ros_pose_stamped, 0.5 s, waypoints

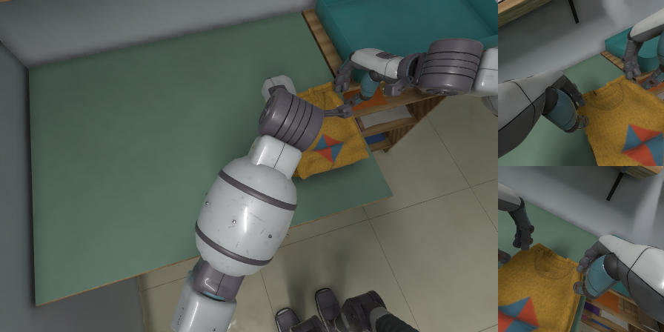R 593 -155 110, 5 19 -98, 100 0 5, 25, tips 21 35 153, 30 81 155, 6 80 155. L 585 17 110, 4 -19 -98, -100 7 -6, 25, tips 22 -35 154, 30 -80 155, 6 -80 155. Base. Camera 259 241 721, 35 -15 -93, -34 -94 2
right_pose: {position: {x: 0.5927, y: -0.1554, z: 0.1101}, orientation: {x: -0.701, y: -0.707, z: -0.083, w: 0.048}}
right_gripper: {position: 0.0247}
right_thumb: {thumb_x: 0.0213, thumb_y: 0.0353, thumb_z: 0.1532}
right_index: {index_x: 0.0296, index_y: 0.0806, index_z: 0.1549}
right_middle: {middle_x: 0.0057, middle_y: 0.0800, middle_z: 0.1545}
left_pose: {position: {x: 0.5851, y: 0.0173, z: 0.1099}, orientation: {x: 0.678, y: -0.729, z: 0.086, w: 0.051}}
left_gripper: {position: 0.0246}
left_thumb: {thumb_x: 0.0216, thumb_y: -0.0352, thumb_z: 0.1536}
left_index: {index_x: 0.0296, index_y: -0.0801, index_z: 0.1547}
left_middle: {middle_x: 0.0056, middle_y: -0.0803, middle_z: 0.1548}
base: {forward: 0.0000, left: 0.0000, turn_left: 0.000}

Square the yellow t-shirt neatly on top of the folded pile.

right_pose: {position: {x: 0.6250, y: -0.1593, z: 0.1107}, orientation: {x: -0.714, y: -0.693, z: -0.068, w: 0.069}}
right_gripper: {position: 0.0248}
right_thumb: {thumb_x: 0.0213, thumb_y: 0.0354, thumb_z: 0.1532}
right_index: {index_x: 0.0298, index_y: 0.0807, index_z: 0.1550}
right_middle: {middle_x: 0.0064, middle_y: 0.0803, middle_z: 0.1547}
left_pose: {position: {x: 0.6172, y: 0.0208, z: 0.1099}, orientation: {x: 0.692, y: -0.715, z: 0.069, w: 0.071}}
left_gripper: {position: 0.0248}
left_thumb: {thumb_x: 0.0220, thumb_y: -0.0346, thumb_z: 0.1532}
left_index: {index_x: 0.0297, index_y: -0.0807, index_z: 0.1545}
left_middle: {middle_x: 0.0056, middle_y: -0.0801, middle_z: 0.1547}
base: {forward: 0.0001, left: -0.0001, turn_left: 0.000}
